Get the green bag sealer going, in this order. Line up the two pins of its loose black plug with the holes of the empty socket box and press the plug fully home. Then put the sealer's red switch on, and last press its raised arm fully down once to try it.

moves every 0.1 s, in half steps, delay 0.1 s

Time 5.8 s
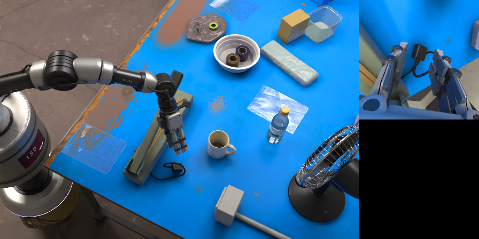C558 R493816419516591461547458422046e406731440

R502518487
R504538478500502500500
R507550472
R510560466500502500500
R513556464501502499500
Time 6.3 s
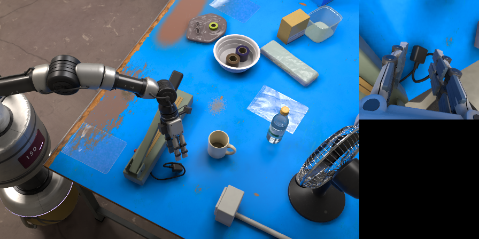C558 R494824414515591461546458422046e408739437

R511546468510508496500
R509530478520512495500
R506514486526516493500
R502504493526516493500
R502498496524516494500
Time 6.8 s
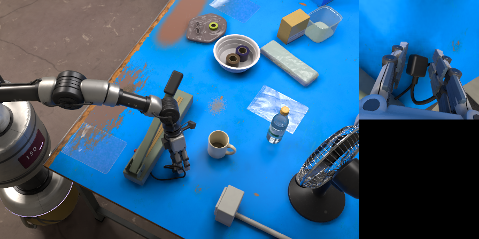C558 R497833408515594470538467414046e409746431

R500498497523516495500
R500502497519512497500
R499500499511508498500
hold
hold
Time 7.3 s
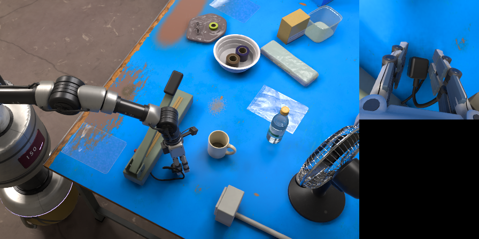C558 R497832407516598485526481405046e408744425

hold
R499500501501500499496
R496500501501500499460
R496500501500500500460
R500502500500500500460
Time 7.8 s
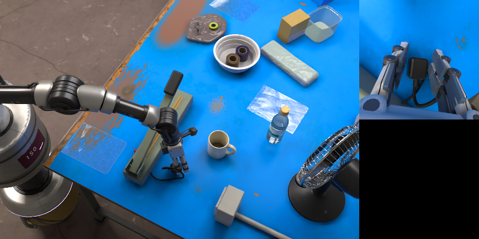C558 R496832407517598486526482405042e408743425

R500502500501500501490
R500500500501500501490
R500496500500500500490
R500490500
R501480499
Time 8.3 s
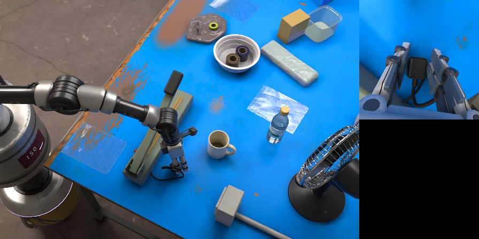C558 R496832407516598486526482405039e408742425

R501474499
R500476500
R499484501
R500492500
hold
